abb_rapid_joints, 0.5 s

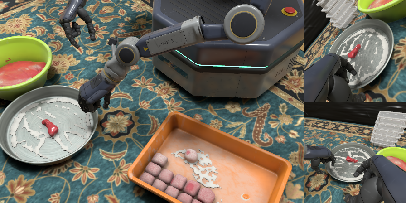R joints 72 69 -135 89 34 1 77, 446 -204 192, 0 57 -82, 100 0 0, 27, tips 15 17 125, 15 76 126, 6 44 74, -10 41 66, -21 39 60. L joints 0 36 -67 45 13 -32 36, 534 -44 76, 0 0 -100, -90 43 0, 28, tips 15 -17 124, 15 -77 125, 7 -44 70, -10 -40 61, -21 -39 56. Torso joints 14. Camera 885 601 897, -45 -50 -74, -74 67 0
T_ROB_R: MoveAbsJ [71.8,69.1,-134.6,89.0,34.1,0.8,77.1], vmax, fine, tool0;
T_ROB_R: g_MoveTo 27.4;
T_ROB_R: Set_thumb [15.1,17.5,124.7];
T_ROB_R: Set_index [14.9,76.1,125.7];
T_ROB_R: Set_middle [6.3,43.7,74.3];
T_ROB_R: Set_ring [-9.6,40.6,66.3];
T_ROB_R: Set_little [-20.9,39.3,59.8];
T_ROB_L: MoveAbsJ [0.0,35.9,-67.2,45.1,13.4,-32.2,36.0], vmax, fine, tool0;
T_ROB_L: g_MoveTo 27.9;
T_ROB_L: Set_thumb [14.7,-17.3,123.9];
T_ROB_L: Set_index [14.9,-76.8,125.1];
T_ROB_L: Set_middle [6.6,-43.7,69.6];
T_ROB_L: Set_ring [-9.9,-40.2,61.1];
T_ROB_L: Set_little [-21.3,-39.2,56.1];
Set_torso [14.0];

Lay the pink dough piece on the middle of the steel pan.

T_ROB_R: MoveAbsJ [71.7,69.2,-134.6,89.1,34.1,0.8,77.1], vmax, fine, tool0;
T_ROB_R: g_MoveTo 27.8;
T_ROB_R: Set_thumb [14.9,16.8,124.5];
T_ROB_R: Set_middle [6.3,43.8,73.8];
T_ROB_R: Set_ring [-9.6,40.6,65.5];
T_ROB_R: Set_little [-20.7,39.3,60.0];
T_ROB_L: MoveAbsJ [30.2,27.1,-74.5,78.0,14.5,-50.6,19.5], vmax, fine, tool0;
T_ROB_L: g_MoveTo 31.4;
T_ROB_L: Set_thumb [14.5,-15.0,123.8];
T_ROB_L: Set_index [14.7,-79.4,125.1];
T_ROB_L: Set_middle [6.6,-43.6,74.5];
T_ROB_L: Set_ring [-9.9,-40.2,65.1];
T_ROB_L: Set_little [-21.6,-39.2,59.7];
